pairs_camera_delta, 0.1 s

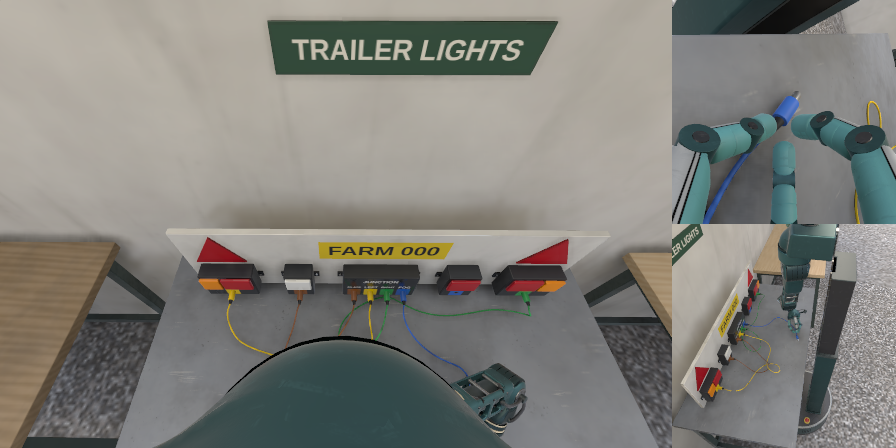R 207 522 691, -79 55 28, -55 -83 9, 15, tips 0 -16 153, 13 8 152, -13 8 153. Base. Camera 900, 0 -58 -81

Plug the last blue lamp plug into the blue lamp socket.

position x=-15 y=+9 z=+7 rotation rx=+0.3 ry=-1.6 rz=-1.8 grip=+1 thumb thumb_x=+0 thumb_y=+0 thumb_z=+0 index index_x=+0 index_y=+0 index_z=+0 middle middle_x=+0 middle_y=+0 middle_z=+0 | base forward=+0 left=+0 turn_left=+0.0
